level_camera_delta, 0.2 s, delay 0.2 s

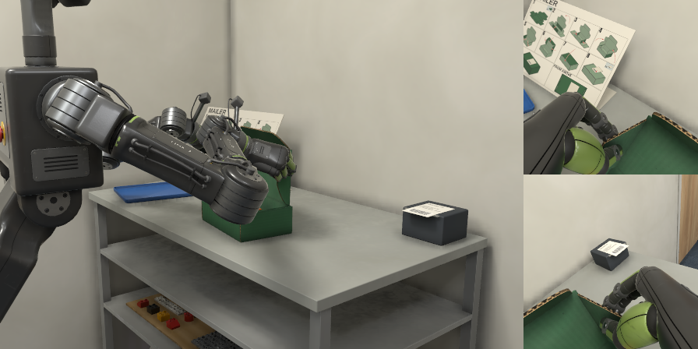R 55 268 1354, 33 61 72, 91 -1 -41, 0, tips 15 39 123, 23 53 125, 6 52 124, -10 40 59, -21 40 54. L -70 270 1564, 78 62 0, -2 1 -100, 0, tips 15 -37 123, 21 -51 125, 7 -49 124, -9 -40 60, -21 -40 55. Base. Camera 442, 0 20 98, 100 0 0

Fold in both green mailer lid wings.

R479502520499501501506t498497499i498503500m500507502r500500502l500500501 L509502473500499501513t498506500i504487501m499487502r500500503l500500503 B500500500
